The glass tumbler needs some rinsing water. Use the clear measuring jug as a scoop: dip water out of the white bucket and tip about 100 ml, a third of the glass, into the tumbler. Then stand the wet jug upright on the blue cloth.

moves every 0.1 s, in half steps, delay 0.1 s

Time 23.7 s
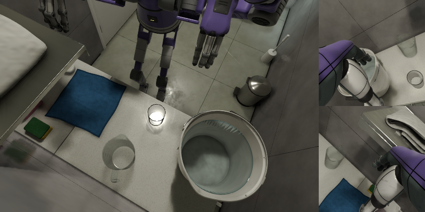C567 R447589353500600500475500403096t515488623i521606624m504606625r487607622e406586414 L532599337500600500525500597096t515512623i521394624m504394625r487393622e590601380

hold
Lt500501499i500498499
Lt500508497i500491496m500495498r500498499
Lt499515492i500485491m500486492r500491495
Lt501520487i500479486m500484489r500485490
Lt502517486i500482485m500484488r500483488
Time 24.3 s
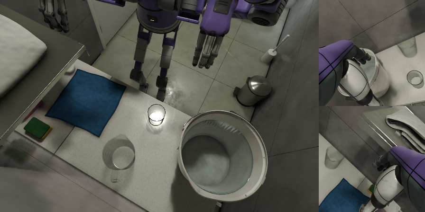C567 R447589353500600500475500403096t515488623i521606624m504606625r487607622e406586414 L532599337500600500525500597096t515522619i521386621m504385621r487388619e590601380

Lt500510490i500489489m500491492
Lm500492493r500492494
Lt499501498r500494495
Li500499499
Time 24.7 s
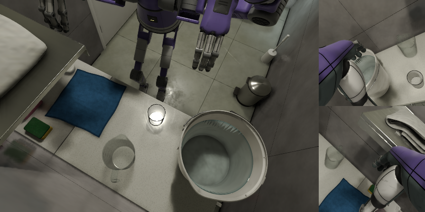C567 R447589353500600500475500403096t515488623i521606624m504606625r487607622e406586414 L532599337500600500525500597096t515536606i521371608m504372610r487373608e590601380

L497504496500502502500
L494508491501504504500
L489518482501508506500
L481528469501512508500
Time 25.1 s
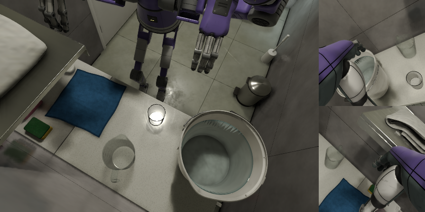C567 R447589353500600500475500403096t515488623i521606624m504606625r487607622e406586414 L531600336498600500527500596096t515536606i521370607m504370608r487369605e591603380

L470540456502518510500
L463550445500520512500
L457554438502520510500
L453556435503518506500
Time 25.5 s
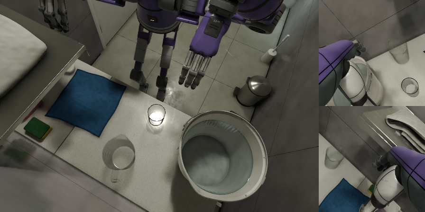C567 R447589353500600500475500403096t515488623i521606624m504606625r487607622e406586414 L524609326491600502539502592096t515536606i521370607m504370608r487369605e589609375

L447556436502518500500e466516467
L445552438501516496500e456506467
L443550438503514493500
L442550441503514491500
